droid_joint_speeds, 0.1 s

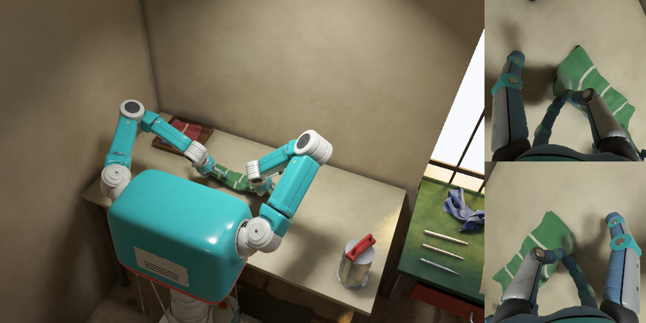R joints 123 41 -122 126 -115 51 119, 437 -129 74, 46 -1 -89, -89 0 -46, 0, tips 0 -8 121, 75 0 121, 0 4 119, -76 0 122. L joints 94 48 -90 126 -119 78 104, 434 123 72, 44 0 -90, 90 0 44, 0, tips 0 3 121, 75 0 122, 0 -8 121, -76 0 121. Torso joints 335. Base. Camera -716 -554 1460, 64 29 -71, 41 -91 0

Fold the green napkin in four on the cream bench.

[-0.07, -0.09, 0.00, 0.13, -0.21, 0.09, 0.28, 1.00, 0.000, 0.000, 0.000, 0.000, 0.000, 0.000, 0.000, 0.000, 0.000, 0.000, 0.000, 0.000, -0.06, 0.00, -0.01, 0.12, -0.04, 0.00, 0.13, 1.00, 0.000, 0.000, 0.000, 0.000, 0.000, 0.000, 0.000, 0.000, 0.000, 0.000, 0.000, 0.000, -0.017, 0.000, 0.000, 0.00]
